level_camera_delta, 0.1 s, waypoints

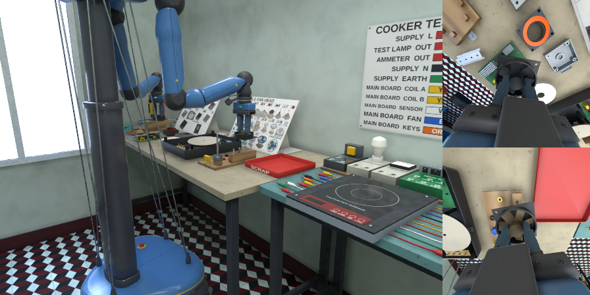R 98 260 1381, -1 100 0, 71 1 -71, 31. L -404 255 1939, -1 100 -2, 97 0 -25, 31. Base. Camera 412, 0 24 97, 100 2 0

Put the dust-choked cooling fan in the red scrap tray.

R570528438500519499489 L500500500500500500489 B500500501
